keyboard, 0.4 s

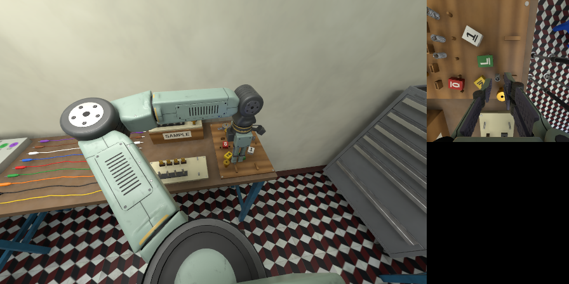R 92 457 354, -1 100 0, 14 0 -99, 24. Base. Head -7 47. Camera 516, 0 73 68, 100 0 0

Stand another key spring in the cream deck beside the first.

> f3 w1
